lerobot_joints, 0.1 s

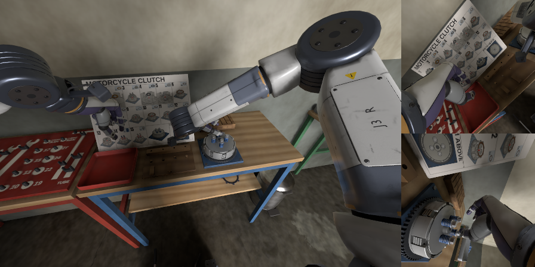R joints 121 13 -127 107 -115 97 -106, 561 -164 950, 5 -76 -64, 100 0 8, 26, tips 16 18 124, 15 74 125, 6 43 74, -10 40 66, -21 39 60. L joints 119 57 -97 121 84 -73 53, 497 177 1033, 0 0 -100, -97 26 0, 11, tips 15 -28 124, 15 -66 126, 7 -43 74, -10 -40 66, -22 -39 59. Torso joints 585. Base. Camera 133 -15 1306, 75 -13 -65, -18 -98 0
{"right_j1.pos": 120.7, "right_j2.pos": 12.8, "right_j3.pos": -126.7, "right_j4.pos": 106.7, "right_j5.pos": -115.2, "right_j6.pos": 96.6, "right_j7.pos": -106.2, "right_grip.pos": 27, "right_thumb_x.pos": 15.6, "right_thumb_y.pos": 18.2, "right_thumb_z.pos": 124.1, "right_index_x.pos": 15.4, "right_index_y.pos": 74.1, "right_index_z.pos": 125.1, "right_middle_x.pos": 6.1, "right_middle_y.pos": 43.3, "right_middle_z.pos": 74.2, "right_ring_x.pos": -9.8, "right_ring_y.pos": 40.4, "right_ring_z.pos": 66.0, "right_little_x.pos": -21.0, "right_little_y.pos": 39.2, "right_little_z.pos": 59.6, "left_j1.pos": 118.8, "left_j2.pos": 56.6, "left_j3.pos": -96.6, "left_j4.pos": 121.2, "left_j5.pos": 83.7, "left_j6.pos": -73.1, "left_j7.pos": 52.7, "left_grip.pos": 12, "left_thumb_x.pos": 15.0, "left_thumb_y.pos": -28.3, "left_thumb_z.pos": 124.2, "left_index_x.pos": 15.4, "left_index_y.pos": -65.8, "left_index_z.pos": 125.7, "left_middle_x.pos": 6.7, "left_middle_y.pos": -43.4, "left_middle_z.pos": 73.9, "left_ring_x.pos": -9.7, "left_ring_y.pos": -40.4, "left_ring_z.pos": 65.9, "left_little_x.pos": -21.6, "left_little_y.pos": -38.9, "left_little_z.pos": 59.5, "t1.pos": 585.4, "forward.pos": 0.0, "left.pos": 0.0, "turn_left.pos": 0.0}

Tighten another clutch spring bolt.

{"right_j1.pos": 122.9, "right_j2.pos": 17.2, "right_j3.pos": -127.1, "right_j4.pos": 112.7, "right_j5.pos": -119.6, "right_j6.pos": 91.8, "right_j7.pos": -107.9, "right_grip.pos": 26, "right_thumb_x.pos": 15.3, "right_thumb_y.pos": 19.2, "right_thumb_z.pos": 124.3, "right_index_x.pos": 15.3, "right_index_y.pos": 74.2, "right_index_z.pos": 125.1, "right_middle_x.pos": 6.0, "right_middle_y.pos": 43.3, "right_middle_z.pos": 74.3, "right_ring_x.pos": -9.8, "right_ring_y.pos": 40.0, "right_ring_z.pos": 65.9, "right_little_x.pos": -21.2, "right_little_y.pos": 39.3, "right_little_z.pos": 59.5, "left_j1.pos": 118.8, "left_j2.pos": 56.5, "left_j3.pos": -96.6, "left_j4.pos": 121.2, "left_j5.pos": 83.7, "left_j6.pos": -73.2, "left_j7.pos": 52.7, "left_grip.pos": 12, "left_thumb_x.pos": 15.0, "left_thumb_y.pos": -28.4, "left_thumb_z.pos": 124.2, "left_index_x.pos": 15.3, "left_index_y.pos": -65.6, "left_index_z.pos": 125.7, "left_middle_x.pos": 6.6, "left_middle_y.pos": -43.5, "left_middle_z.pos": 74.0, "left_ring_x.pos": -9.7, "left_ring_y.pos": -40.4, "left_ring_z.pos": 66.0, "left_little_x.pos": -20.7, "left_little_y.pos": -38.9, "left_little_z.pos": 59.6, "t1.pos": 585.4, "forward.pos": 0.1, "left.pos": 0.0, "turn_left.pos": 0.0}
